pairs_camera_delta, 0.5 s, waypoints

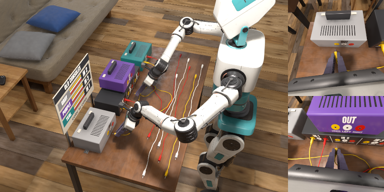R -38 -18 1847, -52 60 61, 31 -53 79, 11. L -139 202 1622, -50 58 65, 13 -69 71, 11. Base. Camera 1343, -1 -72 -70

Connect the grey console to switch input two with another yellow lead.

R: position x=-8 y=+4 z=+7 rotation rx=-0.1 ry=-0.1 rz=+0.0 grip=-11 | L: position x=-8 y=+4 z=+6 rotation rx=+0.1 ry=+7.2 rz=+6.9 grip=-11 | base forward=+0 left=+0 turn_left=+0.0
